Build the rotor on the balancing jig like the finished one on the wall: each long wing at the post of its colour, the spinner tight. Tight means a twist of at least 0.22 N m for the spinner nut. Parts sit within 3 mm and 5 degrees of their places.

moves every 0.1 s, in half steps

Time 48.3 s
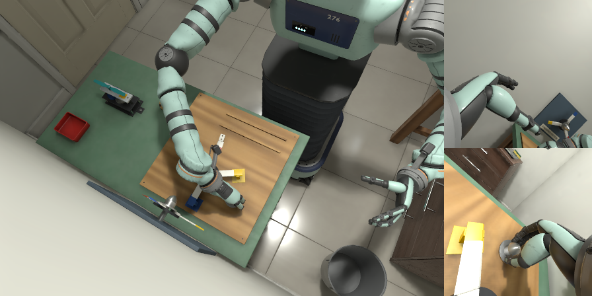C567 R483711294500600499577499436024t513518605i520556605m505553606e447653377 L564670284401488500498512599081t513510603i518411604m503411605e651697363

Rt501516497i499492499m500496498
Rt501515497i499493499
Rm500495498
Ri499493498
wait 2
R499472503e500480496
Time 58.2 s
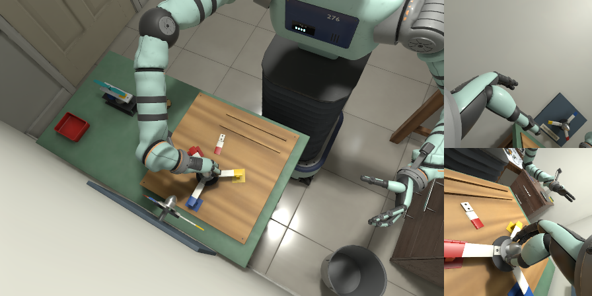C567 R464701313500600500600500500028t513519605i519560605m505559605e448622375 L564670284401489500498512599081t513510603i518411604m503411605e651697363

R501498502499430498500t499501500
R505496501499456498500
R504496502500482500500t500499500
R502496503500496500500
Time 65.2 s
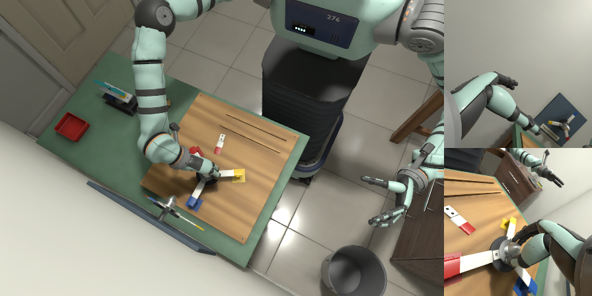C567 R464700313500600500598500478028t513519605i520559605m505559605e447619377 L564670284401489500498512599081t513510603i518411604m503411605e652697363

R499500503500416500500t499503499
R504496502499438498500t500500499
R504496502499464498500t500499500
R502498503500486500500
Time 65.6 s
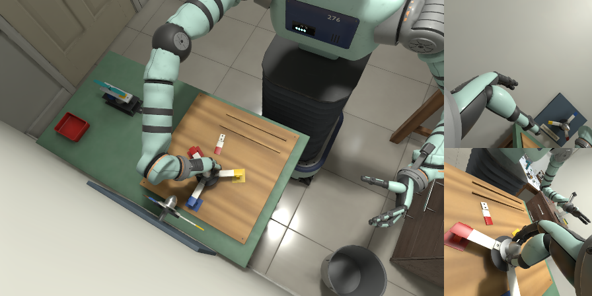C567 R464701313501600500597499526027t512520604i520559605m505559605e455628369 L564670284401488500498512599081t513510603i518411604m503411605e652697363

R501498502
hold
hold
Rt501502500i500499500m500499500
Rt500505500i500495500m500495500
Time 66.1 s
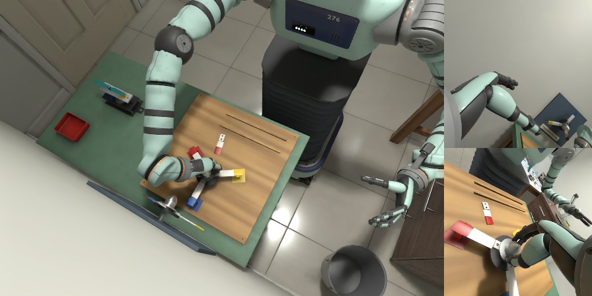C567 R464701313500600500596500527027t512520605i520558605m505559605e455629369 L564670284401488500498512599081t513510603i518411604m503411605e652697363

hold
Rt501500500i500495500m500495500
Ri500501500m500495500
Rt501507498i499496499m500498499
Rt501516496i499493498m500496498
Rt501518495i499491497m499495497
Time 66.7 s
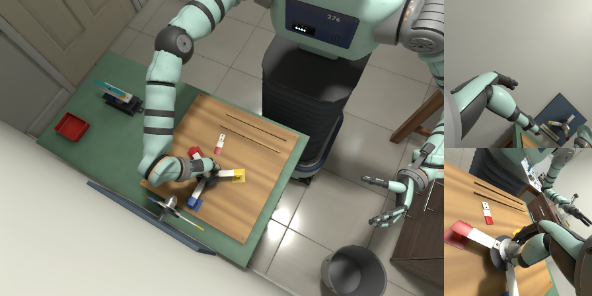C567 R464701313500600500596500527021t513522604i520556606m506554605e455629369 L564670284401488500498512599081t513510603i518411604m503411605e652697363

R500498504500502500500t501515496i499492498
R500498504500520500500
R500498504500544500500t501515496m500495498
R500498504500570500500t502515496
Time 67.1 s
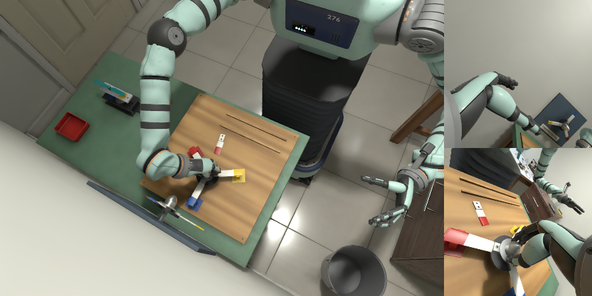C567 R464701313500600500600500504021t511522604i520555605m505554605e452626372 L564670284401488500499512599081t513510603i518411604m503411605e652697363

R500498504500592500500t503517496i499491498m500494498
R499496503500602500500t504519494i498491497m500493497
R499496503499604498500t505520494i498491497
R502498503499606498500m500492497
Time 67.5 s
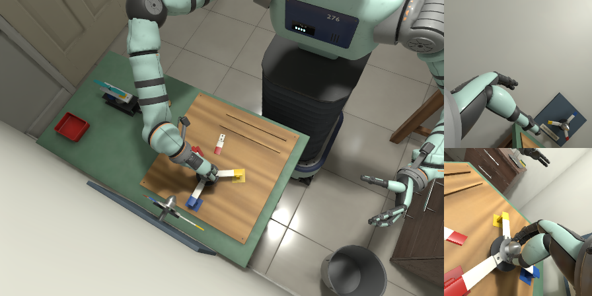C567 R464701313500600500574500433020t510522604i520555605m505554604e443615383 L564670285401488500499512599081t513510603i518411604m503411605e652697363

R504498502500604500500
R504496502500604500500
R503496501500604500500
R503496501498594501500e569458463
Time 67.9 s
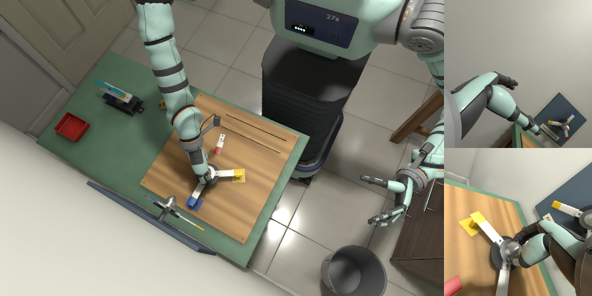C567 R464701313502600500505500400020t509522604i520554605m505554605e451601382 L564670285401488500499512599081t513510603i518411604m503411605e652697363

R501496502499582503500t507520494e554478470
R501496502501578502500e550488470
R500496500501586502500e539500472
R500496500501598502500e523520472
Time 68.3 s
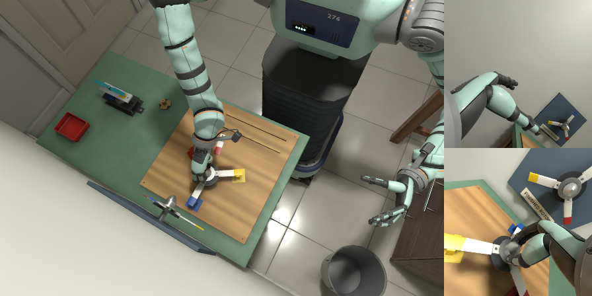C567 R463701313501600499443500418021t511521604i520554605m505554605e461598376 L564670285401488500498512599081t513510603i518411604m503411605e651697363

R501498502501604502500e509540472
R503498501501604502500e505550469
R500498500502604499500e527546463
R501498502502604499500
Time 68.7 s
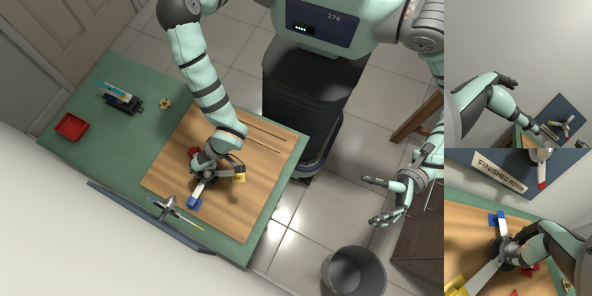C567 R463701313501600500401501484020t511521604i520555605m505553605e464606370 L564670284401488500498512599081t513510603i518411604m503411605e651697363

R501498502501604502500
R500498500501600502500t506521493m499494497
R500498500500582500500e549540468
R500498500500558500500e553526475
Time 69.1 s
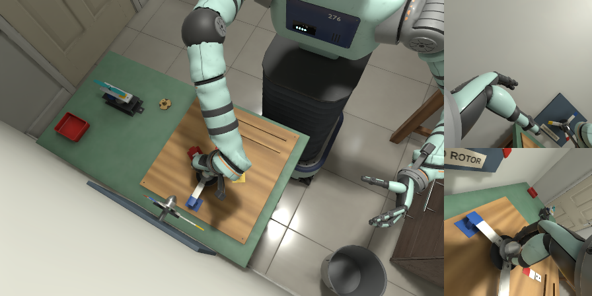C567 R464701313501600500413500549020t512522604i520555605m505554604e475613362 L564670284401488500498512599081t513510603i518411604m503411605e651697363

R500496500500530500500
R500496500498510501500
hold
hold
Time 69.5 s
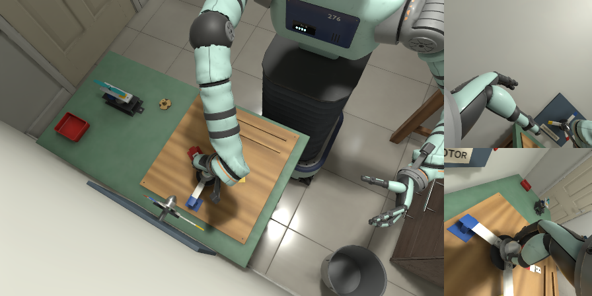C567 R464701313500600500418500557020t513522604i520556605m504554604e480614361 L564670284401488500499512599081t513510603i518411604m503411605e651697363

R497498499500502500500t503515496i499492498m500494498e508506498
R497498499500504500500t501505499i500497499m500498499e514506496
R498496501500504500500t500499500i500501500m500501500
Ri500501500m500501500
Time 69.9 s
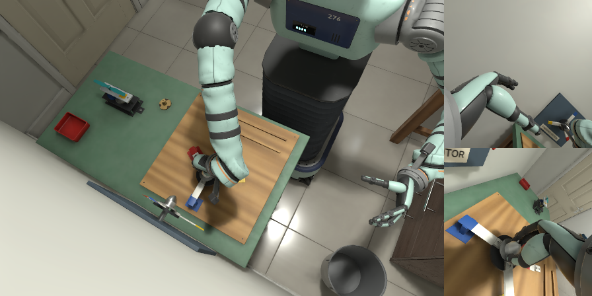C567 R464701313500600501419500559023t512521604i520557605m504555605e481614360 L564670284401488500498512599081t513510603i518411604m503411605e652697363

R498498501500480500500t501499500i500502500m500502500e484498505
R498498501498450501500t501499500i500502500m500502500e462486514
R498498501497424499500t501499500
R499496503499404498500
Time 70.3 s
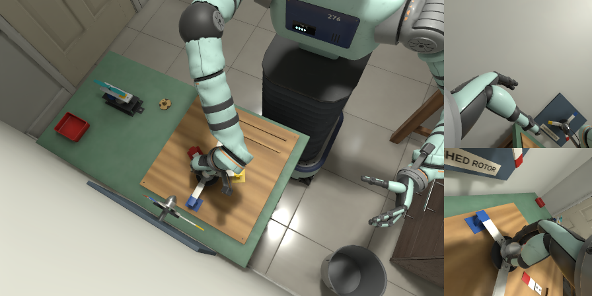C567 R463701313500600500402500519027t513519605i520559605m504557605e475610363 L564670284401488500499512599081t513510603i518411604m503411605e651697363

R500496504500396500500e442470535
R502498503499394498500e411492547
R501498502499394498500e390516557
R498498501499396498500
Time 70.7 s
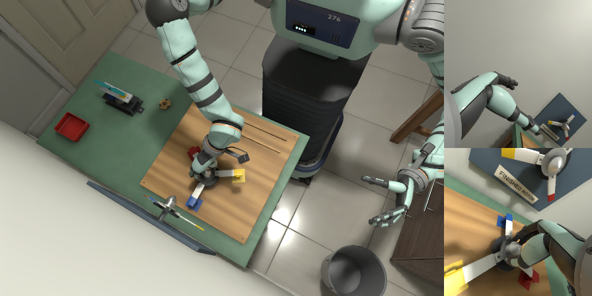C567 R464701313500600501419501442028t513519604i520559605m504558605e457607374 L564670284401488500499512599081t513510603i518411604m503411605e652697363

R497498502499396498500
R499498503499394498500m500501500e431518563
R499498503499394498500
R500500504499400498500e478494530
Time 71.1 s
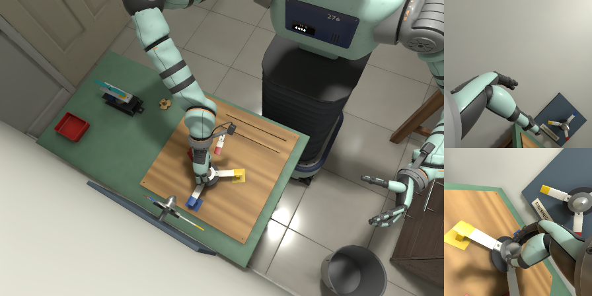C567 R464701313500600501486501401028t513519604i520559605m504559605e442610386 L564670285401488500499512599081t513510603i518411604m503411605e652697363

R498500504498424497500e513474499
R498498501498448497500
R500496500497460499500m501500500
R499494498498462501500e551474465
